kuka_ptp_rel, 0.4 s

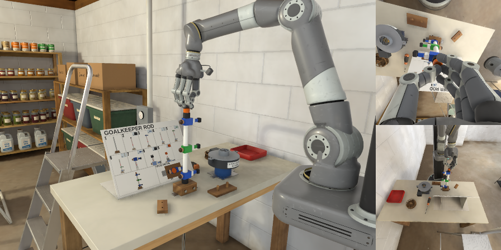R joints 22 17 20 84 -28 91 -116, 611 -40 395, 7 7 -99, 7 99 8, 0, tips 0 -4 173, 30 4 176, 0 14 179, -30 6 176. Torso joints 713. Base. Camera -68 818 546, 60 -77 -22, -78 -62 2

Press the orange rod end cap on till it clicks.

PTP_REL {A1 0.06, A2 -1.20, A3 -0.02, A4 -2.40, A5 -1.27, A6 4.32, A7 -1.89}
GRIP(4.5)
SET_thumb({thumb_x 0.0, thumb_y -14.1, thumb_z 2.2})
SET_index({index_x 0.0, index_y 11.4, index_z 0.7})
SET_middle({middle_x 0.0, middle_y 13.6, middle_z 1.3})
SET_ring({ring_x 0.0, ring_y 11.5, ring_z 0.8})
